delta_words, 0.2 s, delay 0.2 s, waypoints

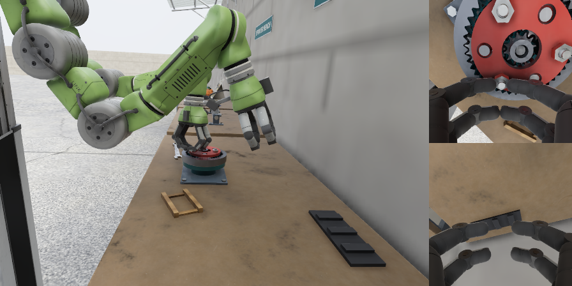R 120 148 561, 42 91 0, 18 -8 98, 25, tips 18 -21 131, 18 21 130, -18 20 131, -18 -20 131. L -67 257 832, -4 99 -10, 89 -1 -46, 11, tips 18 14 130, 18 -13 131, -18 -8 128, -18 7 129. Base. Camera 346, 1 26 97, 100 -5 0

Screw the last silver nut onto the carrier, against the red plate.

R right 0 tipaway 0 open 1t500500500i500501500m500500500r500501499 L left 10 away 14 cw 52 close 11t500495498i500508496m500502499r500498499 B500500500
